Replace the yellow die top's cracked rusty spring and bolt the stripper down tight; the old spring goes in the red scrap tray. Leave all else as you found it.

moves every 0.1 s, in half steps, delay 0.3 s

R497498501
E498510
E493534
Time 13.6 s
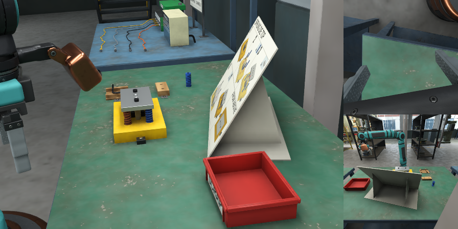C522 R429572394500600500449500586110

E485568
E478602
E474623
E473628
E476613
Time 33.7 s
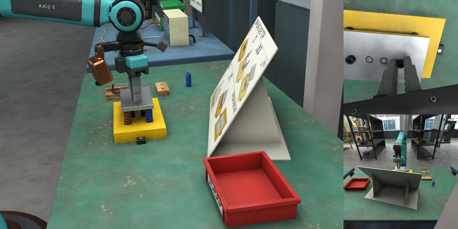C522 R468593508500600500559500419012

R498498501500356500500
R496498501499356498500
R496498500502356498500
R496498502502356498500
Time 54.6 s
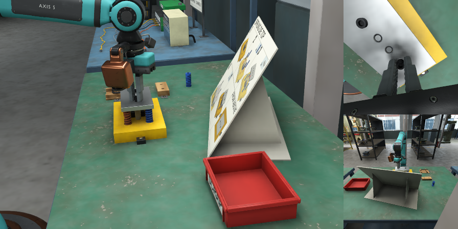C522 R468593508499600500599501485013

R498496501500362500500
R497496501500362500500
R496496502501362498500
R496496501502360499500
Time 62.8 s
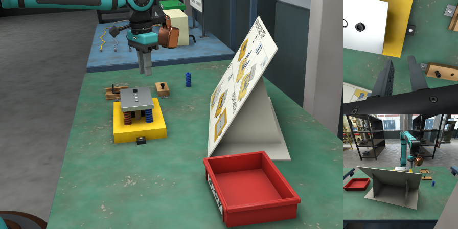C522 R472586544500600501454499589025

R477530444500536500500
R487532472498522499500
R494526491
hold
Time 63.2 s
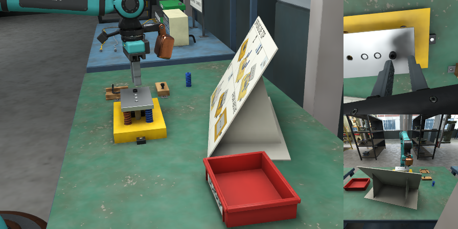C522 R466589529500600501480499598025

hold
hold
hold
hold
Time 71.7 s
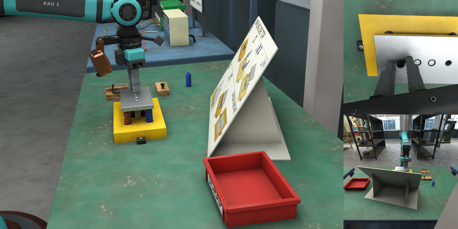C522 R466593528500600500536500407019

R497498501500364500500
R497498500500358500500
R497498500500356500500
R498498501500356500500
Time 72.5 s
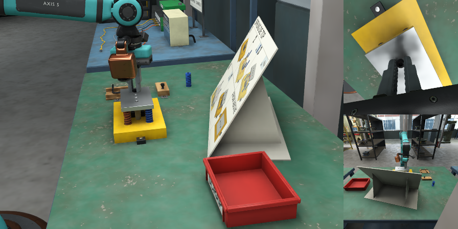C522 R466593528500600500600500504012

R497498501500356500500
R497498500501356499500
R496498501502356499500
R496498502502356499500
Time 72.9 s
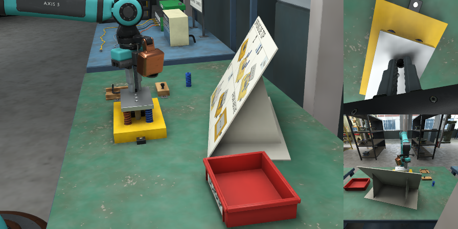C522 R466593528500600500564501576012

R496498501500356500500
R496498500500356500500
R496498499500356500500
R496498500500356500500
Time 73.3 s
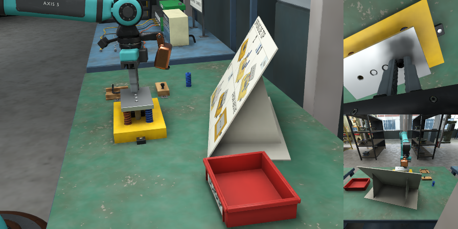C522 R466593528500600500487500599012

R496498499499356502500
R497498500498356501500
R497498499498356501500
R496498499501356502500
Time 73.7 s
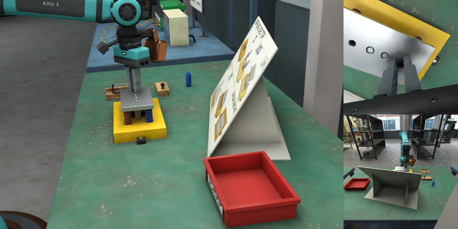C522 R466593528501600500418501557012

R496498500500356502500
R496498500500356502500
R498498499500356500500
R498496499500356500500
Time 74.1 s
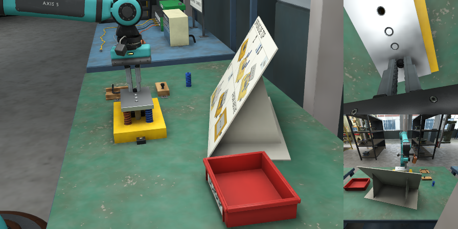C522 R466593528501600500403501477012

R497496500500356500500
R497498500497380500500
R497498499497424499500
hold
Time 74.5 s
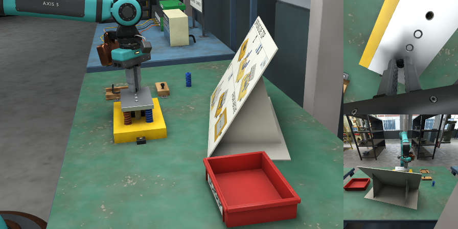C522 R466592528500600501451501413012

hold
hold
hold
R498498500500546500510
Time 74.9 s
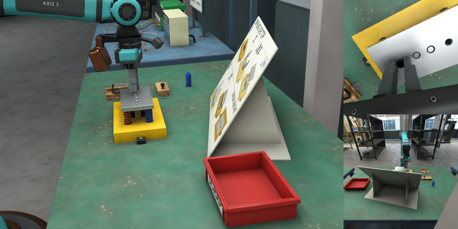C522 R466592528500600500492500400012

R498498500500592500507
R498498500500632500500
R498498501500642500500
R497498499500644500500
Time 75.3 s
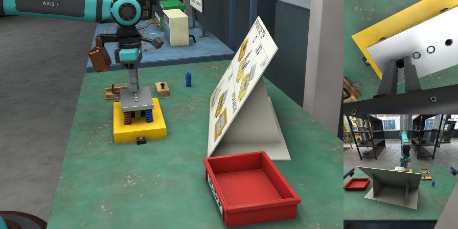C522 R466592528500600500482500402023

R497498500500644500500
R497496500501644498500
R497496501501644498500
R498498499501644498500
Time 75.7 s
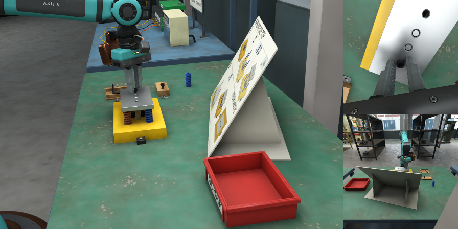C522 R466593528500600500416500445019

R498498500500644500500
R498498500500644500500
R498498501502644499500
R497498499502644499500
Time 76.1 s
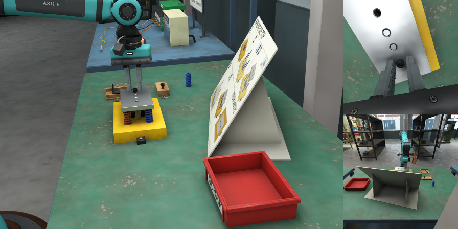C522 R466592528500600500403500525019

R497498500500644500500
R497498501500644500500
R497498501498644499500
R498498500498644500500
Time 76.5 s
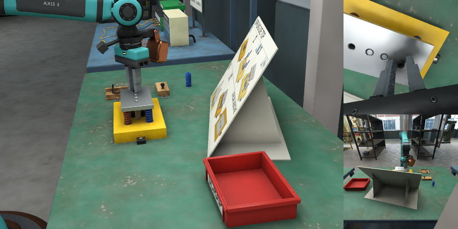C522 R466593528500600501454499589019

R498498500500644500500
R498498500500644500500
R498498501500644500500
R497498500500644500500
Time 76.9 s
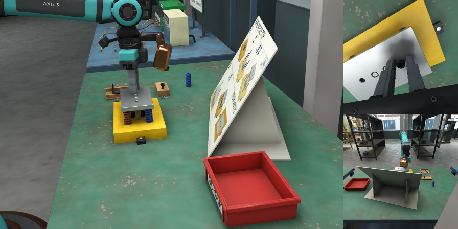C522 R466593528500600500534500594019

R497498500500644500500
R498498499500644500500
R498498499500644500500
R498498500500644500500
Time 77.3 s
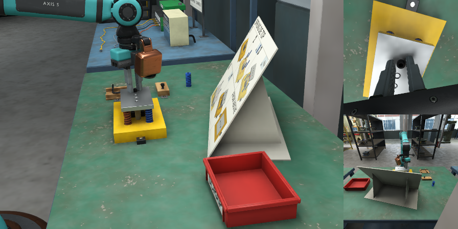C522 R466593528500600501593500538019

R498498500500644502500
R498496501501644502500
R498496501501636502500
R497498500500598500500
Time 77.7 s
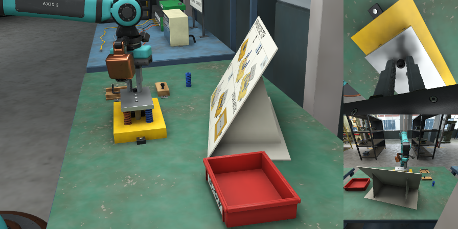C522 R466593528501600500590500457019

R497498500500554500500
hold
hold
hold
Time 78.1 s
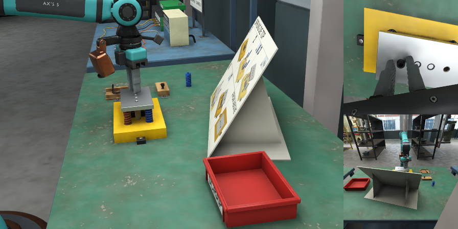C522 R466593528500600500540500409019

hold
R498498499500454500481
R498498499500406500500
R497498501500368500500
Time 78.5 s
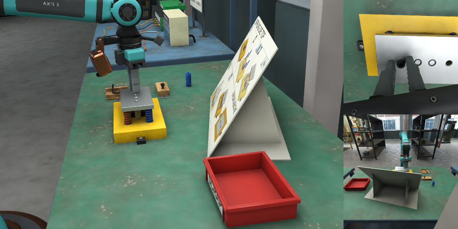C522 R466593528500600500537500407019

R497498501500358500500
R497498500499356499500
R497498499499356498500
R498498501499356498500
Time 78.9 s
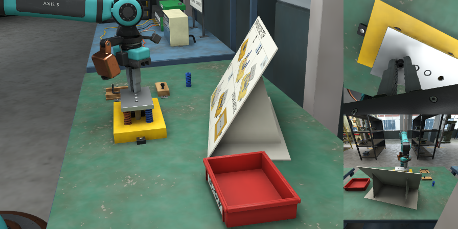C522 R466593528500600500583500445012

R498498500500356500500
R498498500500356500500
R498498501500356500500
R497498501501356498500
